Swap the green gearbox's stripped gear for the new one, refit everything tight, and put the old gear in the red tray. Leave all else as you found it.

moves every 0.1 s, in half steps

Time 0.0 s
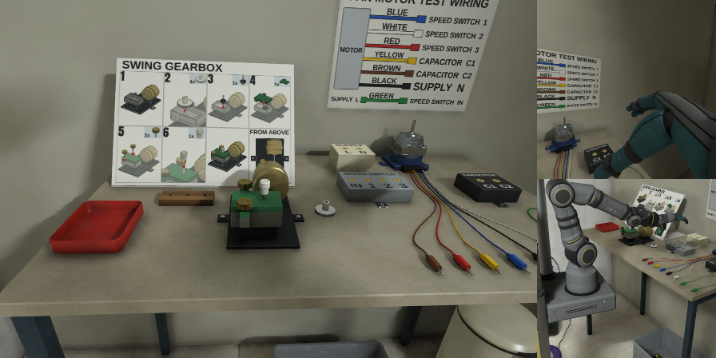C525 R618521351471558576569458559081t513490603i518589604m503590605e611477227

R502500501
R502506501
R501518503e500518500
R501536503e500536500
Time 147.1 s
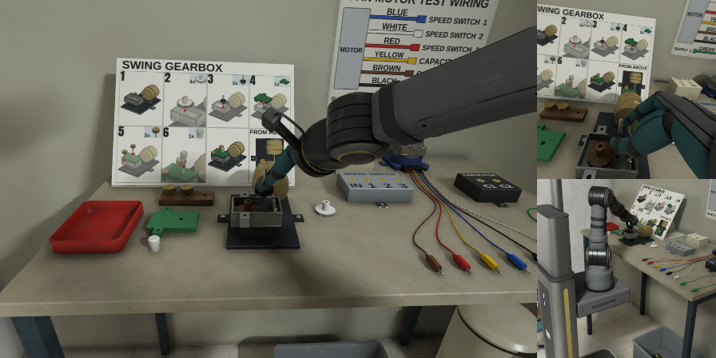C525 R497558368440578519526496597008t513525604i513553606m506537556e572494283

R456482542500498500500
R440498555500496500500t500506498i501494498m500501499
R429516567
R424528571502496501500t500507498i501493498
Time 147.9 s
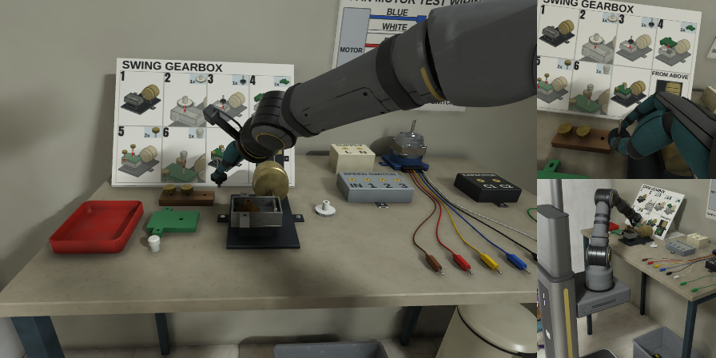C525 R475562387440578516522497598008t513525604i513553605m506538553e549503301

R452538547
R466528535502498501500
R482516519
Rt501511497i501490497
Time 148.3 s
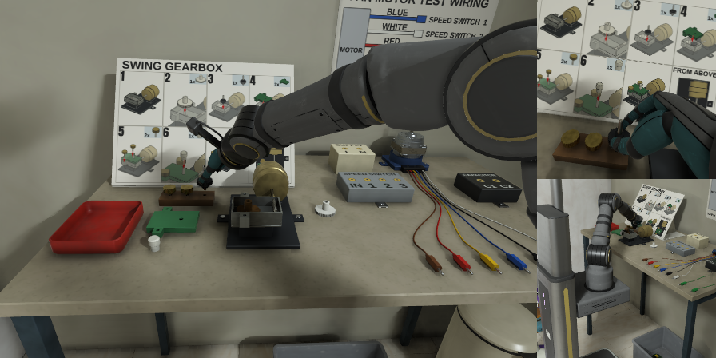C525 R466569395439578515520497598008t512525604i514553605m506538553e542509308

Rt501507498i500494498
Rt501505499i500495499m500500501
hold
R502500501
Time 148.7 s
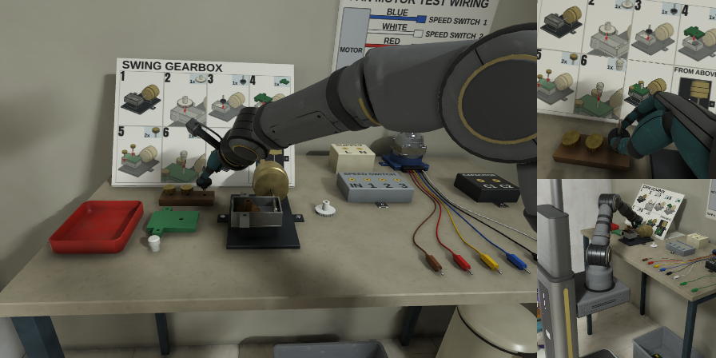C525 R465570395439578516520496598008t513525604i513553605m506537553e542510308

R502502501496500499500m500500501
R502506501493500500500
R503510502491500499500
R502512501493500500500
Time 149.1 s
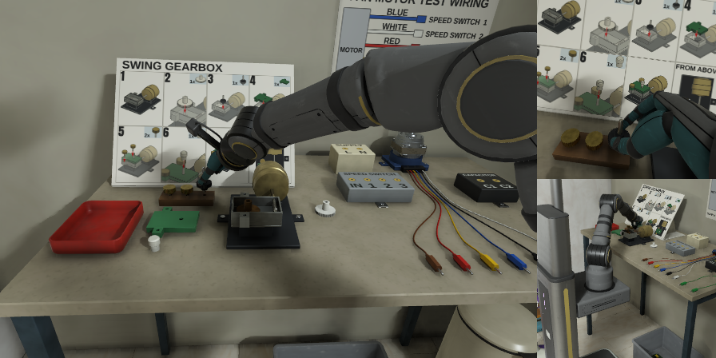C525 R466571396440579513520499598008t513525604i513553606m506537554e542510310

R502512501
R503512499
R503512499
R503510499
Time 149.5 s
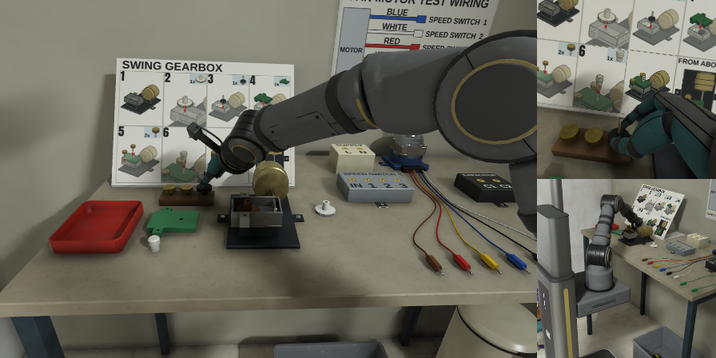C525 R465573395440579511520501598008t513525604i513553606m506537554e542511311

R502506501
hold
hold
Ri500495498m500500501
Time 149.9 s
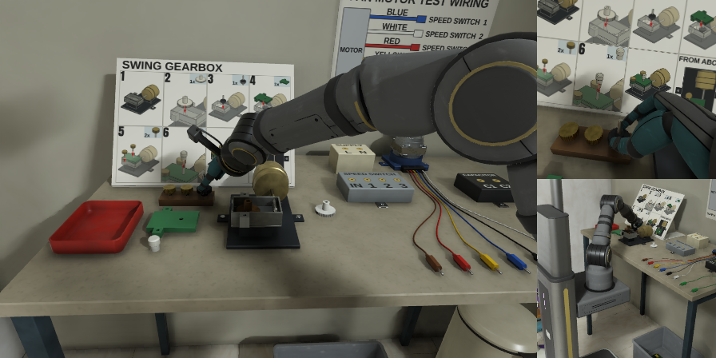C525 R465574395440579512520501598008t513525604i513553606m506537554e542511311

Rt500503499i500498499m500500502
Rt500499500i500502500m500498504
Rt500496500i500505500m500499507
Rt500495500i500506500
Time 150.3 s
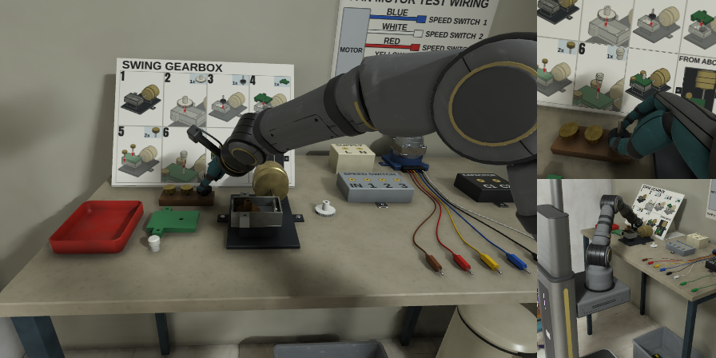C525 R465574395440579512520501598010t513523604i513555605m506536560e542511311

Ri499506500
R502498501i499502500
hold
Ri500499500
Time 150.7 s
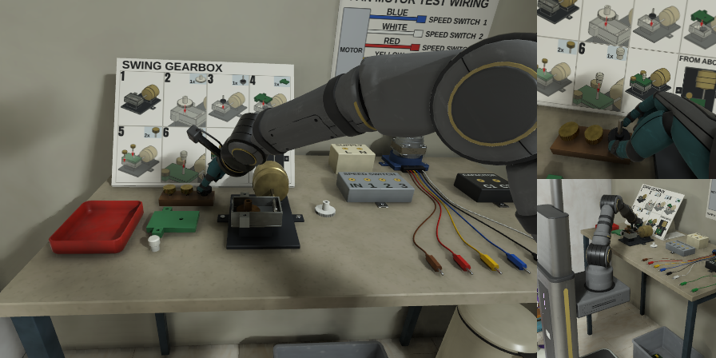C525 R465574396440579511520501598015t513520604i512559605m506536562e542511311

hold
R503496499
Rt500501500
R503494499
R504488501
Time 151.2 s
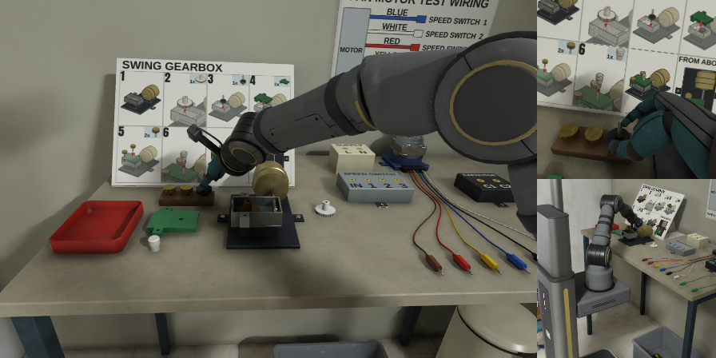C525 R466574395440579511520501598014t513520604i513559605m506536562e542511311

R510478500
R516468499
R521462495
R527464485
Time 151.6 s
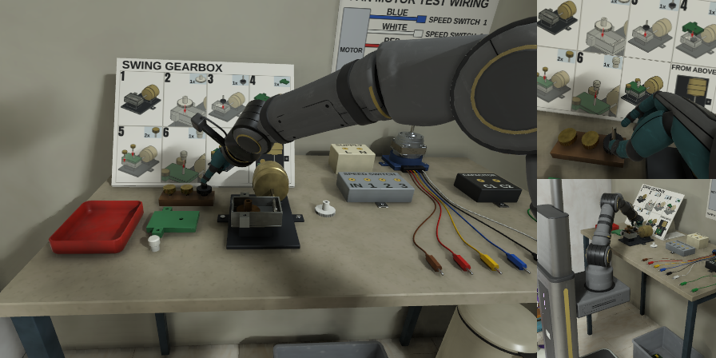C525 R468568395440579512520501598014t513521604i513559605m506536562e545509310

R538466473501500498500
R555470453503500499500
R568472433
R579478418503502499500
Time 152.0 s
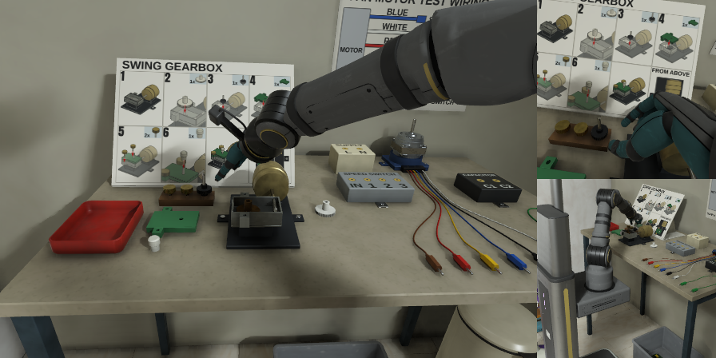C525 R478563386440579513520499598014t513521604i513559605m506536562e552502302

R581484412503502499500
R579490411503502499500
R575492416
R562494431501500498500
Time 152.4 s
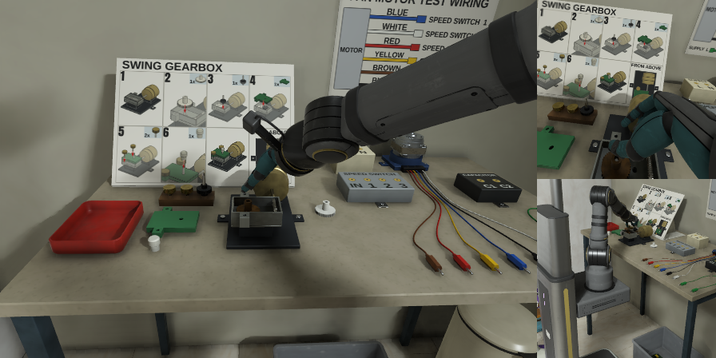C525 R491561371440578515521497598014t513521604i513559605m506536562e565495288

R546496452501500498500
R525498474
R512500489
hold
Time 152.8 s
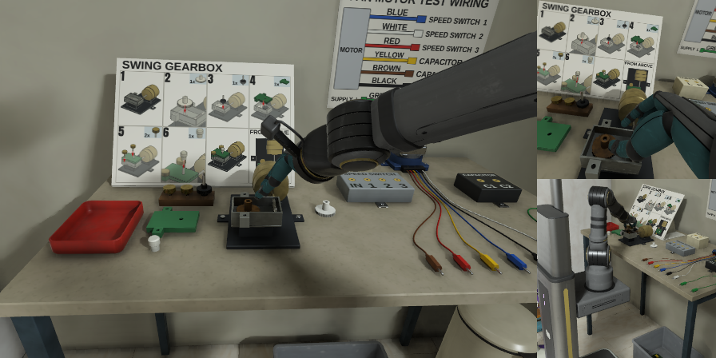C525 R496560366440579516521497598014t513521604i513559605m506536562e572494283

hold
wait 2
R492510504
R484520506
R479526505
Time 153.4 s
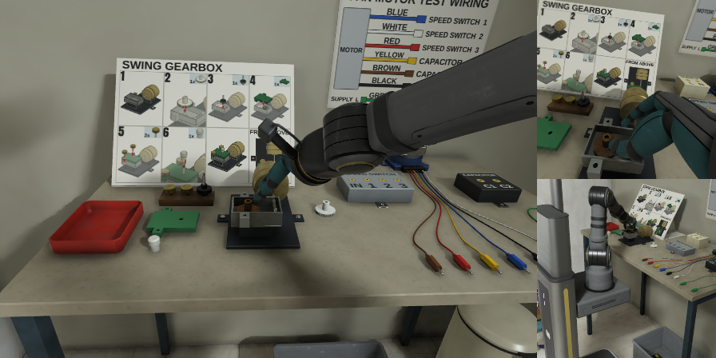C525 R494562366440579516521497598014t513521604i513559605m506536562e570494284

R479526505
R484524506
R484522506
R489514505
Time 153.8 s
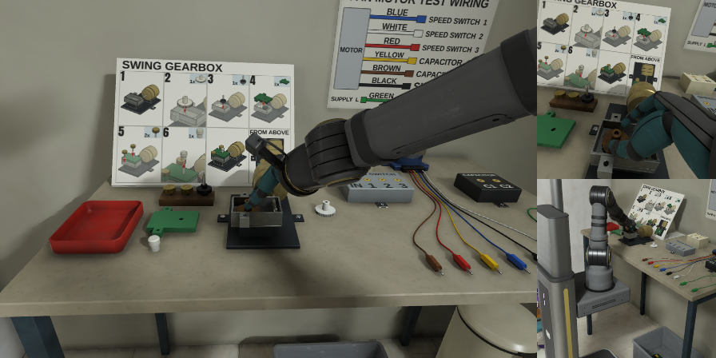C525 R491566367440579516521497598014t513521604i513559605m506536562e566495287

hold
hold
hold
Rt500502500i500498500
Rt500504500i500495500
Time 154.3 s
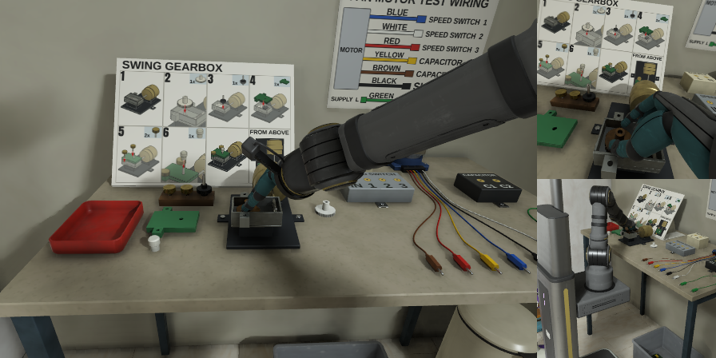C525 R490567367440579516521497598014t513521604i513558605m506536562e565495287

hold
Rt499504500i500495500
Rt499503500i500495500
Rt500503500i501495500
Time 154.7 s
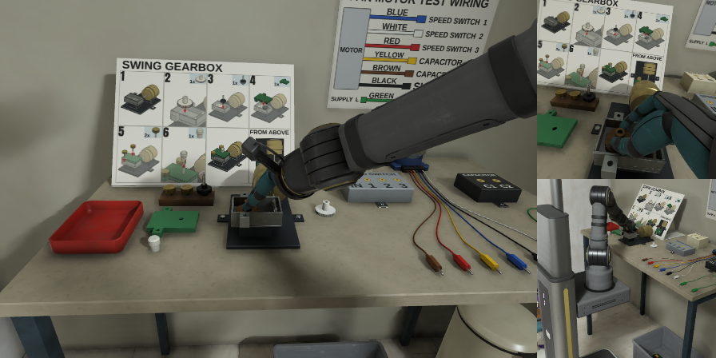C525 R490567367440579516521497598006t512526604i513552605m506536562e565495287

Rt500504500i501495500
Rt500504500i500495500
Rt500501499i500497499
Rt501506498i501493497m500500499
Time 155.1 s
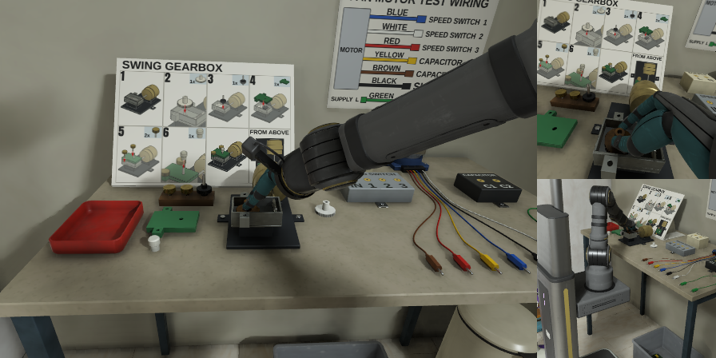C525 R490567367440579516521497598003t512527604i513549606m506536562e565495287

Rt501511496i502488495m500500497
Rt501513496i502488495
R502498501t501513496m500500497
R502490501t502513496m500500497
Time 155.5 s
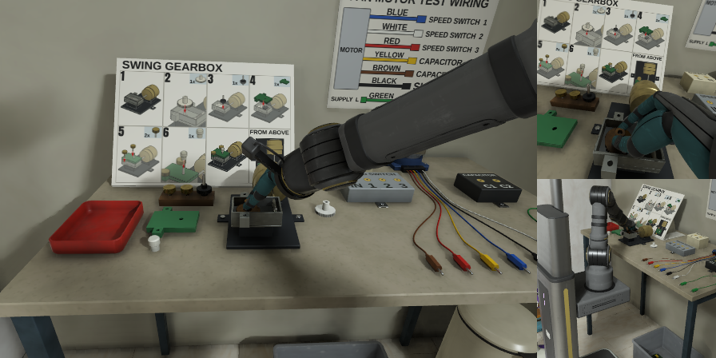C525 R490567367440579516521497598002t512528604i513548605m506536559e565495287

R502480501
R502468501m500500497
R497460501
R480464501
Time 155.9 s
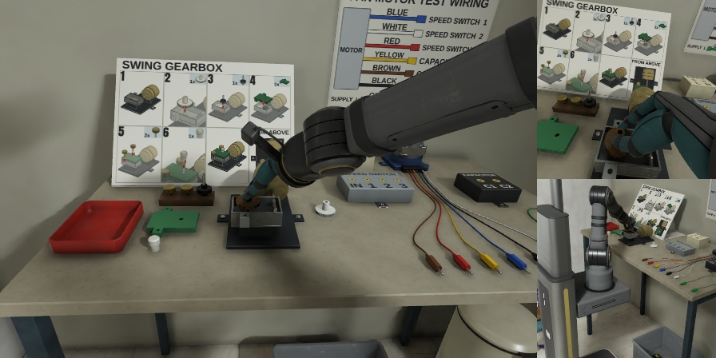C525 R490562367440579516521497598002t512528604i513548605m506537555e567495286

R457476499m500500498
R425492499
R401502499500498500500
R385510498m500501499
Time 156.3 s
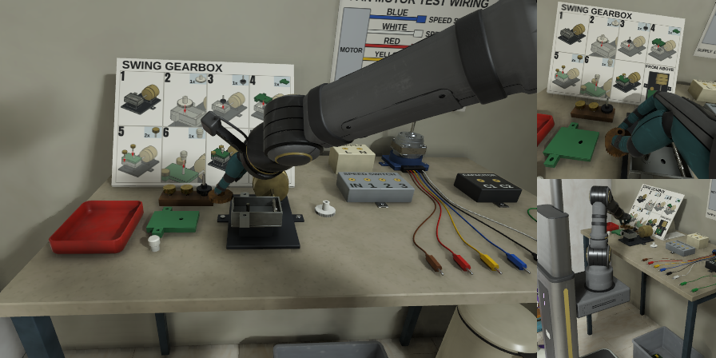C525 R476560367441579515521497598002t512528604i513548605m506537554e560496289

R379516499502496501500
R377520498
R377522498
R376524496499498502500
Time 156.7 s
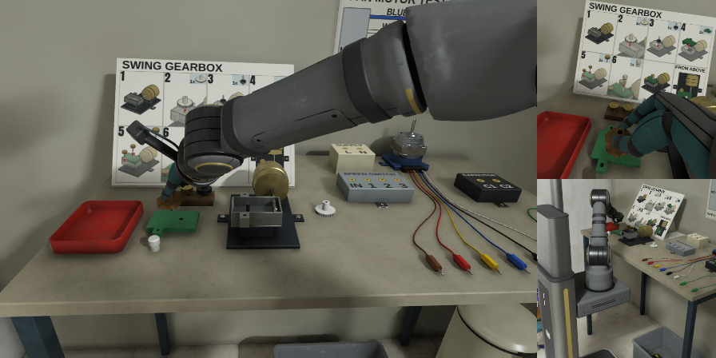C525 R453564366440579515519497598002t512528604i513548605m506538553e545503296

R379524496499496502500
R383524497
R391522500
R411518499502498501500
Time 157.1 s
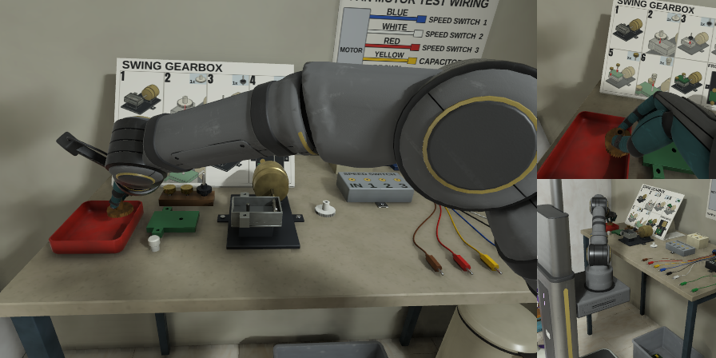C525 R433569366440579513518497598002t512528604i513548605m506538553e530515302

R432512499
R463504501
hold
hold
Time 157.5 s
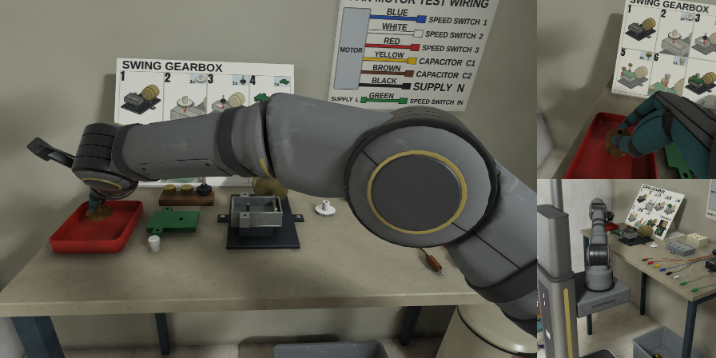C525 R426570365440579513517497598002t512528604i513548605m506538553e524524303

hold
hold
R502512501499500502500
R502524501496500502500
R503534499494500501500
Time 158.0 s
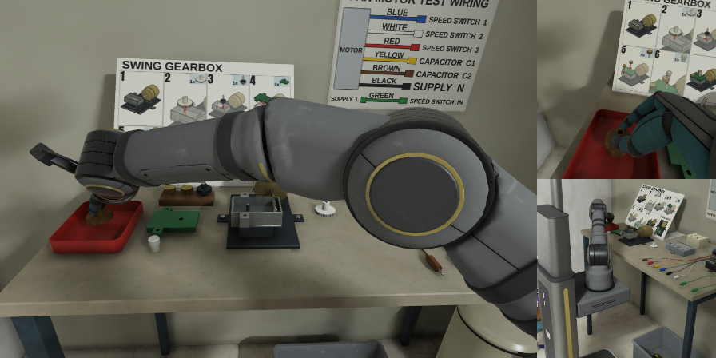C525 R426573365440579512517498598002t512528604i513548605m506538553e523525303

R504534501
R503528502497500501500
R502520501
R502510501
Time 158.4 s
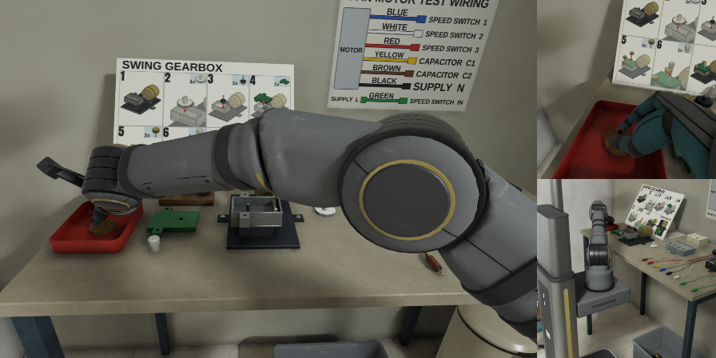C525 R426578365439579511517500599002t512528604i513548605m506538553e523526304

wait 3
Rt501507498i501495498
Rt499500500i500499500
Rt500499500i500501500
R502498501t500498500i500501500
Rt500498500i500502500
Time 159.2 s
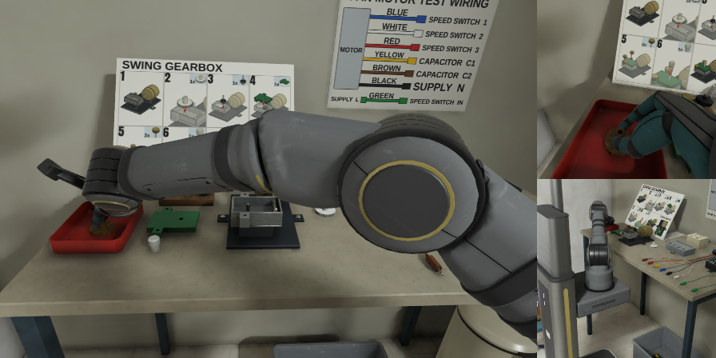C525 R426578365439579511517500599005t512526604i513550605m506538553e523526304

Rt500497500i499503500
Rt500493500i499508500m500500502
Rt501495500i500508500m500498504
Ri500506500m499499506
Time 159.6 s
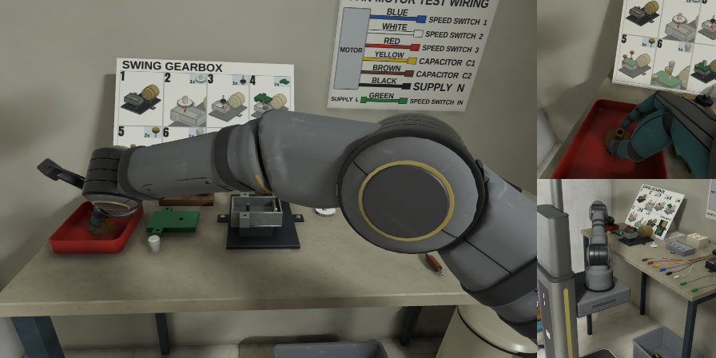C525 R426578365439579511517500599013t512521604i513556605m506537555e523526304

Ri500503500m499500503
Rt500499500m500500505
Rm500500502
Rm500500502
R502496501m500500502
hold
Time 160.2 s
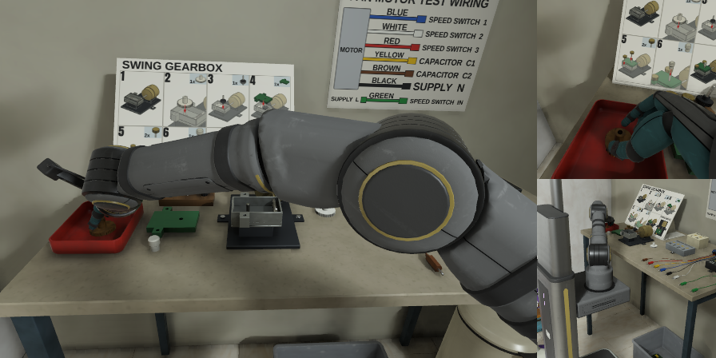C525 R426578365439579511517500599016t513519604i513559605m505536561e523526304

R502494501
R504492501
R506488499
R510482500
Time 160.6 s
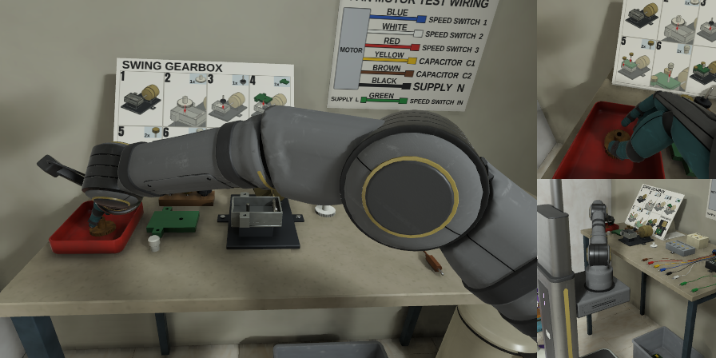C525 R426576365439579511517500599016t513519604i513559605m505536562e523525304

R513478499
R517466500
R523452502498498499500
R537434506
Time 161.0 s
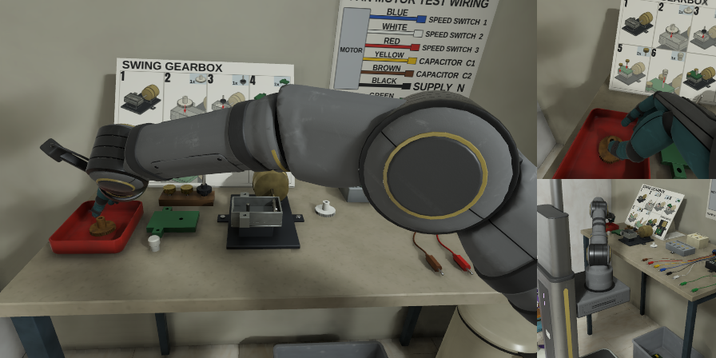C525 R429570365440579510517500599016t513519604i513559605m505536562e526521303

R555418512501496498500
R576412516501494498500
R593414521502494497500
R606426523499494497500
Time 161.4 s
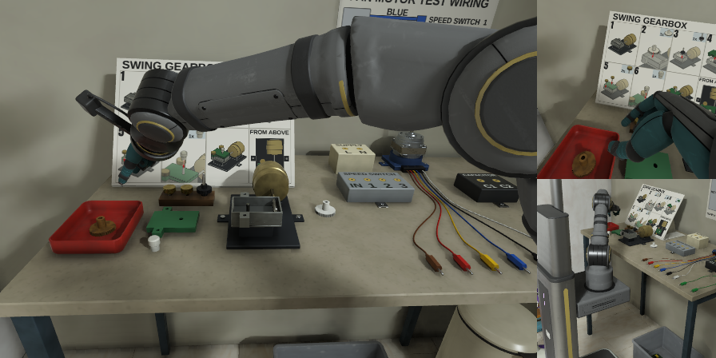C525 R443555368440579509514499599016t513519604i513559605m505536562e537510302

R615440524499494497500
R620454527499494497500
R623466530501494496500
R628476530
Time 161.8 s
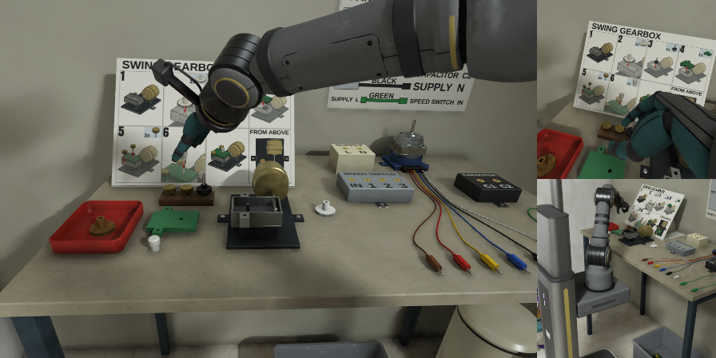C525 R464547373441580507510498600016t513519604i513559605m505536562e553500298

R629486531499494497500
R629494531501494498500
R629504531501494498500
R628512530501494498500
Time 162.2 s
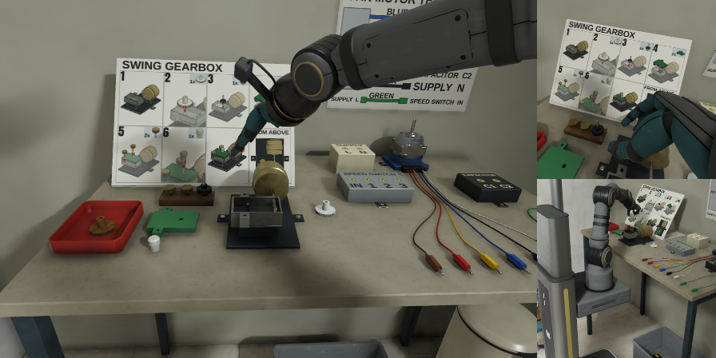C525 R487547378441581506506498600016t513519604i513559605m505536562e564496292

R628522530501494496500
R625530531501494496500
R622538531501494496500
R618546531499494497500
